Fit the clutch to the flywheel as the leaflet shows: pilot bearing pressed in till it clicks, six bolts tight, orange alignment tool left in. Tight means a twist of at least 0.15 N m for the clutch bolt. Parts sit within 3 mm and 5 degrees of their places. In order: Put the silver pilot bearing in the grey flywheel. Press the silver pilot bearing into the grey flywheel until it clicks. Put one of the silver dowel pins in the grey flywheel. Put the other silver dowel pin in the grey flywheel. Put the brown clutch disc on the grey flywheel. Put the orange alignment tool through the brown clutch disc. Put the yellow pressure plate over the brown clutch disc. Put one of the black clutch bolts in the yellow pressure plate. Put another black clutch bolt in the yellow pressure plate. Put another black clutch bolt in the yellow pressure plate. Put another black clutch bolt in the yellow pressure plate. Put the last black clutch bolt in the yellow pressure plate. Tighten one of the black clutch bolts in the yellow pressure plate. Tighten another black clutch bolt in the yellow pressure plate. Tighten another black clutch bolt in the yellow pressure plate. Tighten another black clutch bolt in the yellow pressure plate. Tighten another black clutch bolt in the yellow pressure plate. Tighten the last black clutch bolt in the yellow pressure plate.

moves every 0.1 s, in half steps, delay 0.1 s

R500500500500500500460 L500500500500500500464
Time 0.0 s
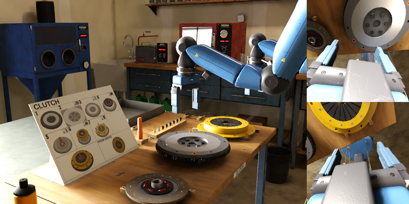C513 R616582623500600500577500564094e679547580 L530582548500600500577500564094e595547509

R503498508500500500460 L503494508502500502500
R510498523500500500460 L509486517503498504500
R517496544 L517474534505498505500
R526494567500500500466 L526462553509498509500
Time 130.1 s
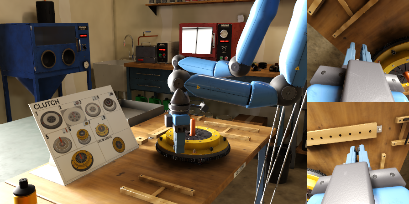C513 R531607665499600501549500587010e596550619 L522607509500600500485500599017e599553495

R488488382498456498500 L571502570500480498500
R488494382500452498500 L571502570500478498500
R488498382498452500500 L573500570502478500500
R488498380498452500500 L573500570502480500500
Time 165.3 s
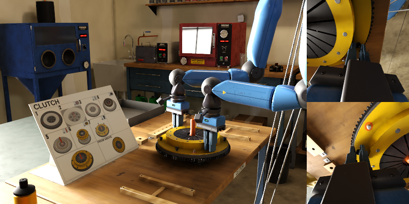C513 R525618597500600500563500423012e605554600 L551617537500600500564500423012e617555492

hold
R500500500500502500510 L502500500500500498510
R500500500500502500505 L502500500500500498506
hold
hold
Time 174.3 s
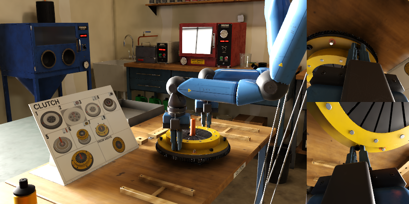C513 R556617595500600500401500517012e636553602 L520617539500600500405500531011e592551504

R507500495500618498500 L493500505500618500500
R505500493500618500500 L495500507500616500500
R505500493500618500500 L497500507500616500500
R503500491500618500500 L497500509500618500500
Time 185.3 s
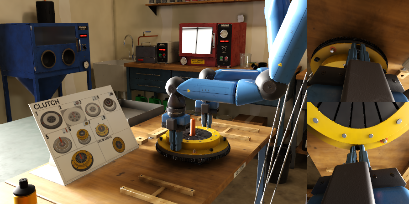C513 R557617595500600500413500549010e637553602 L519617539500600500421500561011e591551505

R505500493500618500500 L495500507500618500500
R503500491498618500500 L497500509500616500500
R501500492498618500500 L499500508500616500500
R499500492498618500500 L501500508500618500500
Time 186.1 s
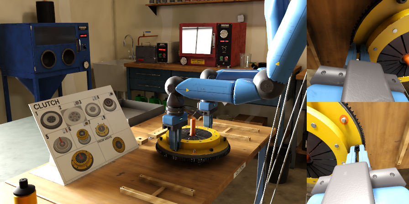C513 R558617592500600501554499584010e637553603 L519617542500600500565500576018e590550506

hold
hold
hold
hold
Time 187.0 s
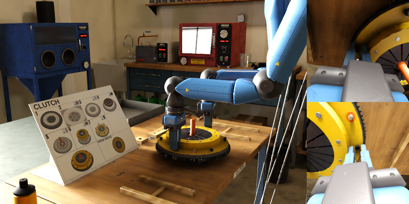C513 R558617593500600500522500598017e637553603 L519617541500600499536501593017e590550506

R497500509500382500500 L501500492500382500500
R495500507500382500500 L503500491500382500500
R495500505500382500500 L503500493500382500500
R495498505500382500500 L505500495500382500500
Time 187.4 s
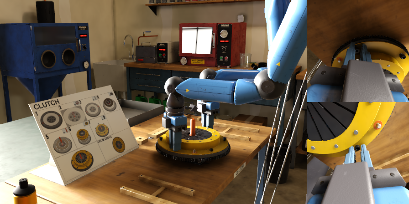C513 R557617595500600499437501578017e637553602 L519617539500600500449500586018e591550505

R494498503500382502500 L507500495500384500500
R494500501500382502500 L508498497500384500500
R494500499502382500500 L508498499500382500500
R492500499502382500500 L508500501500382500500
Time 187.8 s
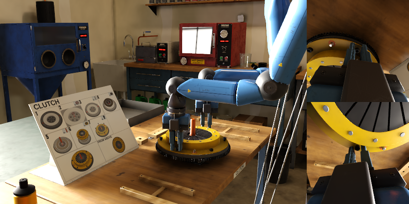C513 R556617595500600499400500500017e636553602 L520617538500600500401500515018e592551504

R493500497500382500500 L509500503500382500500
R493500495498390500482 L507500505500390500482
R497500496500432500500 L503500504500432500500
R500500500500486500500 L500500502500486502500
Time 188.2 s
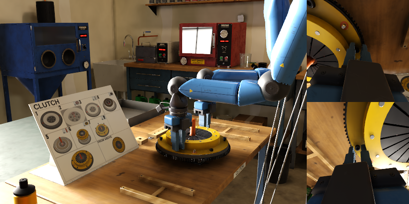C513 R554617595500600500436500423017e634554602 L522617539500600500425500434017e593551504

R502500502500546500500 L498500498500546502500
R505498503500594500500 L495500497500594500500
R507498503500614500500 L493500497500614500500
R507500503500618500500 L492500499500616500500
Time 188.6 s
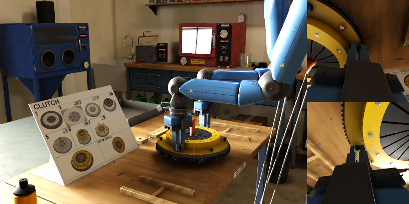C513 R555617595500600500418500443011e634554602 L522617539500600500410500456011e593551504

R508500501500618500500 L492500499500618500500
R508500499500618500500 L492500501500618500500
R508500497500618500500 L492500503500618500500
R507500495500618500500 L493500505500618500500
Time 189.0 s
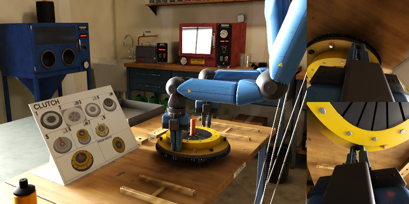C513 R556617595500600500404500528010e636553602 L520617539500600500409500542011e592551504

R507500495500618498500 L495500507500616500500
R505500493500618498500 L495500507500616502500
R503500491500618500500 L497500509500618502500
R501500492500618500500 L499500508500618500500
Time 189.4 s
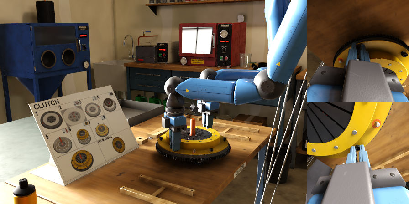C513 R558617594500600500462500593010e637553602 L519617540500600500475500597011e590550505

R501500492498618500500 L501500508500618500500
R499500492498610500510 L501500508500610500510
R499500494500568500507 L501500504500568500507
R500500498500514500500 L500498502500514502500
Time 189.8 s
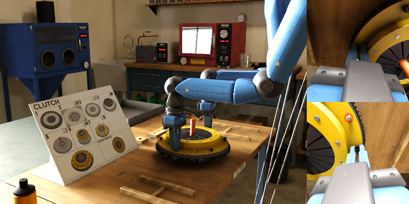C513 R558617593500600500547500588010e637553603 L519617541500600500559500581011e590550506

R502500502498454500500 L498498498500454500500
R503500506498406500500 L499500496502406500500
R501500508500386500500 L499500494500386500500
R499500508500382500500 L501500492500382500500
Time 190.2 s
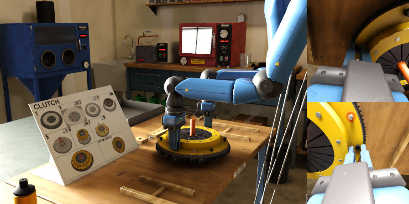C513 R558618593500600500522500598017e638553603 L519617541500600500536500593018e590550506

R497498509500382500500 L501498492500382500500
R495498507500382500500 L503500491500382500500
R495500505500380500500 L505500493500382500500
R495500505500380500500 L507500493500382500500
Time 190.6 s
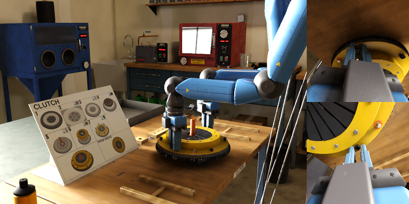C513 R557617595500600499438501578017e637553602 L519617540500600500450500586018e590550505

R492500503500382502500 L507500495500382500500
R492500501500382502500 L508500499500382500500
R494500501502382500500 L508498501500382500500
R494498499502382500500 L508498501500382502500
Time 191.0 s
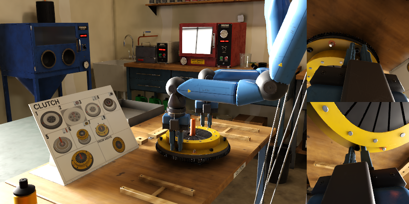C513 R556617595500600499400500500017e636554602 L520617538500600500401500515018e592551504

R493498495500382500500 L507500503500384502500
R493500495500390500482 L507500503500392500482
R497500496500432500500 L503500504500432500500
L500500502500476500500
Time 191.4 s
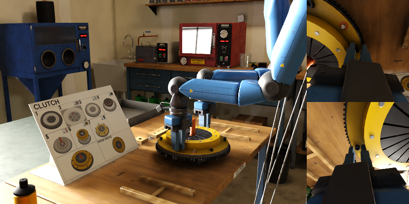C513 R554617595500600500436500423017e634554602 L522617539500600500425500434018e594551504

R500500500
hold
hold
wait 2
R502500502500548500500 L498500498500550500500
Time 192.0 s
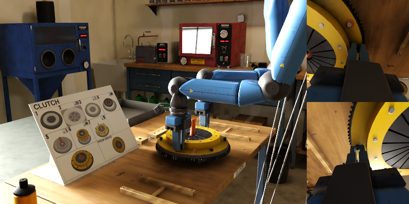C513 R554617594500600500444500417010e634554602 L522617539500600500432500427011e593551504

R505500503500598500500 L495500497500598500500
R507500503500616500500 L493500497500616500500
R507500503500618500500 L491500497500618500500
R508500501500618500500 L492500499500618500500
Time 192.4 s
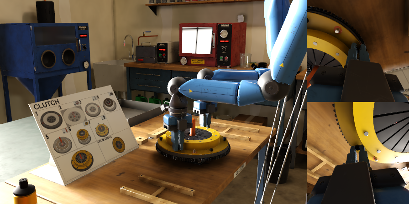C513 R555617595500600500412500452010e635554602 L521617539500600500406500466011e593551504

R508500499500618500500 L492500501500616500500
R508500497500618500500 L492500503500616500500
R507500495500618500500 L493500505500618500500
R507500495500618500500 L495500507500618500500
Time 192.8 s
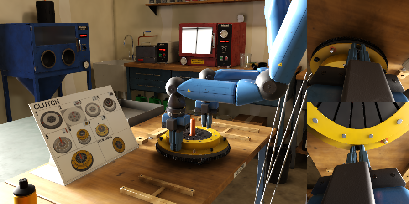C513 R557617595500600500413500549010e636553602 L520617539500600500420500561011e591551505

R505500493500618500500 L495500507500618500500
R503500491500618500500 L497500509500618500500
R501500492500618500500 L499500508500618500500
R501500492500618500500 L501500508500618502500
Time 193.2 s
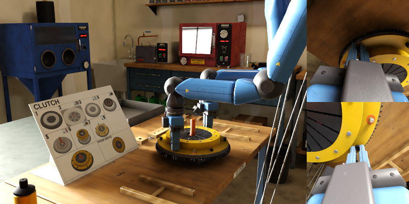C513 R558618594500600500473500596010e637553602 L519617540500600500487500599011e590550505

R499500492500610500510 L501500508500608502510
R499500494498568500507 L501500504500568500507
R500500498498516500500 L500498502500516500500
R502500502500454500500 L498498498500454500500
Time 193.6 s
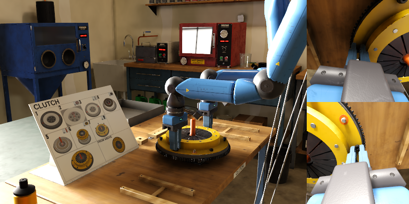C513 R558618592500600500554500584010e637553603 L519617542500600500566500576011e590550506

R503500506500406500500 L497498494500406500500
R501500506500386498500 L497498492500386500500
R499498508500380500500 L499500492500382500500
R497498509500380500500 L501500492500382500500
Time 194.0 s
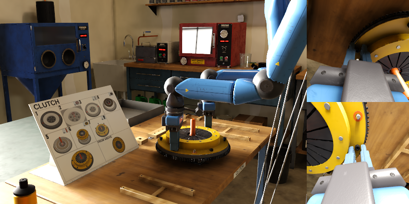C513 R558618593500600500500500600017e637553603 L519617541500600500514500599018e590550506

R497500507500382500500 L505500491500382500500
R495500505500382500500 L505500493500382500500
R493500505500382500500 L507500495500382500500
R492500503500382500500 L508500497500382500500
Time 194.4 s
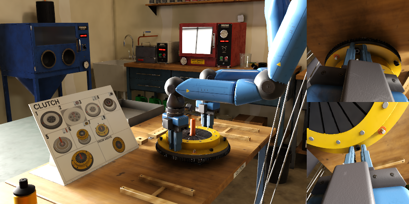C513 R557618595500600500422500562017e637553602 L519617539500600500432500573018e591550505

R494500501500382500500 L508500497500382500500
R494500499500382500500 L508498499500382500500
R494498499500382500500 L508500501500382500500
R493498497500382502500 L509500503500382500500
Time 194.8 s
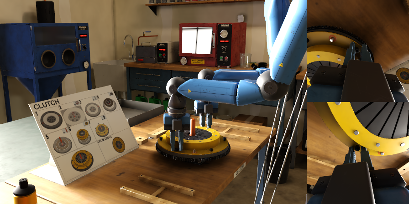C513 R556618595500600500403500478017e635554602 L521617538500600500400500492018e592551504

R493500495500390502482 L507500505500392500482
R495500497500432500500 L503500504500434500500
R500500498500484500500 L498500502500484500500
R502500502500546500500 L496500499500546500500
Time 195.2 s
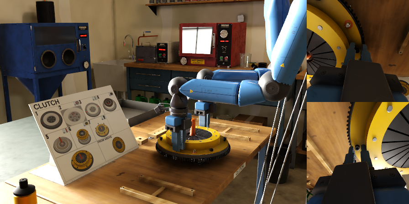C513 R554618594500600500443500418017e634554602 L522617539500600500431500428018e593551504

R505500503500594500500 L493500497500594502500
R507500503500616500500 L491500497500614502500
R509500503500618500500 L492500499500618500500
R508500501500618500500 L492500501500618500500
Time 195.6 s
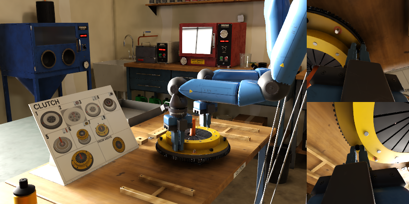C513 R555618595500600500412500452010e635554602 L521617538500600500406500465012e593551504

R508500499500618500500 L492500503500618500500
R508500497500618500500 L492500503500618500500
R507500495500618500500 L493500505500618500500
R505500493500618500500 L495500507500618500500
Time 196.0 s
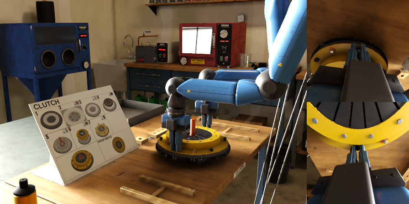C513 R557618595500600500413500549010e636553602 L519617539500600500421500561012e591551505

R505500493500618500500 L497500509500618500500
R503500491498618500500 L497500509500616500500
R501500492498618500500 L499500508500616500500
R499500492500618500500 L501500508500618500500
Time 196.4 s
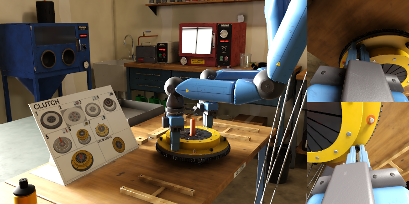C513 R558618594500600500483500599010e637553602 L519617540500600500498500600012e590550505

R499500492500610500510 L503500508500610500510
R499500494500568500507 L503498504500568500506
R500500498500524500500
hold
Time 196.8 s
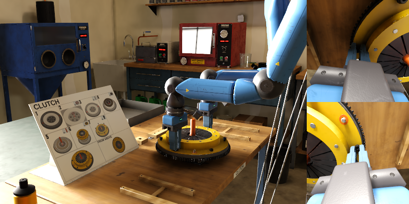C513 R558618592500600500554500584010e637553603 L519617542500600500565500576012e590550506

hold
hold
L500500502500500500500
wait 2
R501498504500450500500 L500500498500452500500
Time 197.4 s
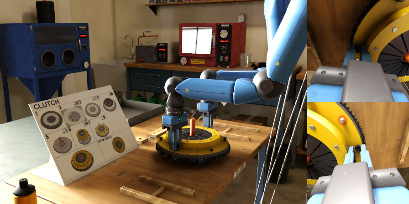C513 R558618592500600500555500583017e637553603 L519617542500600500566500575017e590550506

R503498506500400500500 L499500494500402500500
R501500508500384500500 L499500492500384500500
R499500508500384500500 L499498492500382500500
R497500509500382500500 L501498492500382500500
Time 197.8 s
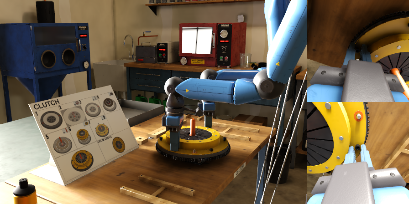C513 R558618593500600500500500600017e637553603 L519617541500600500514500599018e590550506

R497500507500382500500 L503500493500382500500
R495500505500382500500 L505500493500382500500
R495498505500382500500 L505500493500382500500
R492498503500382500500 L507500495500382500500
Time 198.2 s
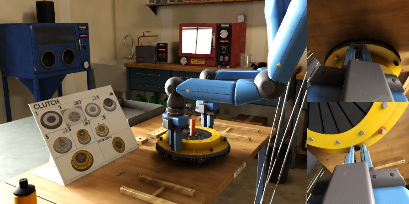C513 R557618595500600500429500571017e637553602 L519617539500600500440500580018e591551505

R492500501500382500500 L508500497500384500500
R494500499500382500500 L508500501500384500500
R493500497500382500500 L509500503500382500500
R493500497500382500500 L509500503500382500500
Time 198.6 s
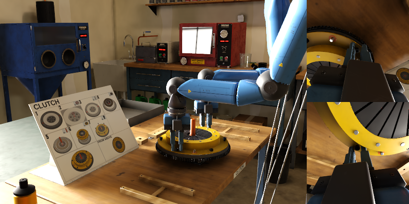C513 R556618595500600500401500489017e635554602 L520617538500600500400500504018e592551504

R493498497500390502482 L507500503500390500482
R497498496500432502500 L503500504500432502500
R500500498500484500500 L500498502500484502500
R502500502500544500500 L498498498500540500500
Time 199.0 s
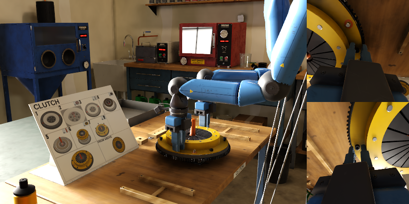C513 R554618594500600500443500418017e634554602 L522617539500600500431500427018e594551504

R505500505500590500500 L495500497500582500500
R507500503500610500500 L493500497500600500500
R507500503500614500500 L494500499500604500500
R508500501500614500500 L492500499500606500500
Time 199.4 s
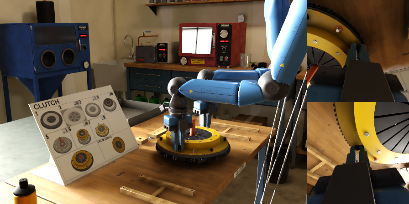C513 R555618595500600500408500460011e635554602 L521617538500600500405500469012e593551504

R508500501500616498500 L492500501500606500500
R508500499500616498500 L492500501500604502500
R508500497500606500500 L492500503500596502500
R504500497500566500500 L496500503500560500500
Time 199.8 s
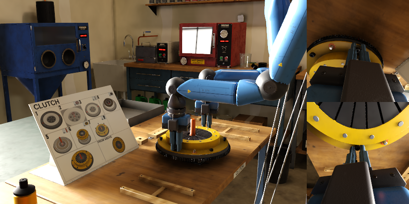C513 R557618595500600500410500544012e636553602 L520617539500600500412500547011e592551504

L498500500500522500500
R500500500500504498500
hold
hold
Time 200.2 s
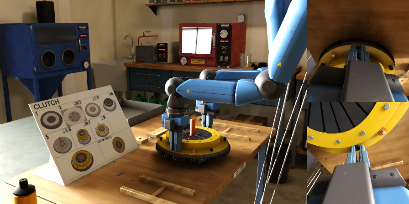C513 R557618595500600500427500568010e637553602 L519617539500600500427500568011e591551505

R502500498500530500500 L498500502500530500500
R504500497500558500500 L496500503500558500500
R503500495500568500500 L497500505500568502500
R503500495500564500500 L497500505500564502500
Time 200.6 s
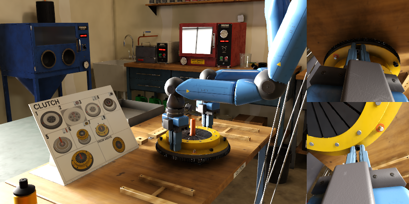C513 R558618595500600500443500582012e637553602 L519617539501600500443500582012e590550505

R502500498500540500500 L498500502500542500500
R502500498498514500500
hold
hold
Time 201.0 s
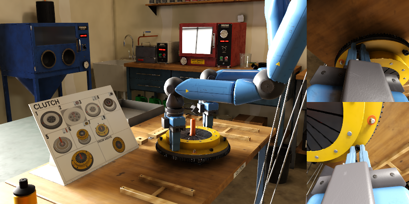C513 R558618594500600500470500595012e637553602 L519617540500600500471500596012e590550505

R500500500500500498510 L500500500500500502510
R500500500500500498505 L500500500500500502506
L500500500500500500500
hold
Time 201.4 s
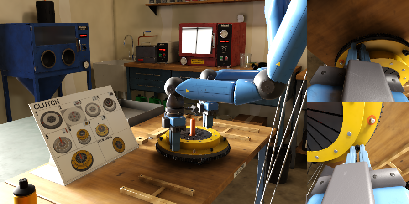C513 R558618594500600500470500595012e637553602 L519617540500600500471500596012e590550505

hold
hold
hold
hold
R502492500 L502492500
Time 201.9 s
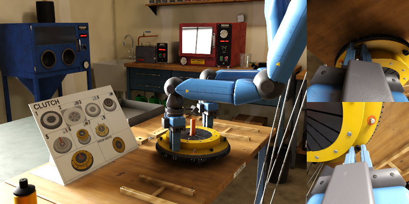C513 R558618594500600500470500595017e637553602 L519618540500600500471500596018e590550505

R502478500 L502478500
R504462497500496500500 L497462505500494500500
R511448490500486500500 L489448510500484500500
R527452476500462500500 L471452523500462500500
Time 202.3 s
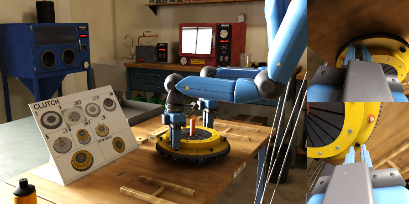C513 R558613594500600500469500595017e638553602 L518613540500600500469500595018e590550505

R550470456500428500500 L450470542500428500500
R557488439500406500500 L445488561500406500500
R545500426500400500500 L455496574500402500500
R526506421498402500500 L472502579500404500500
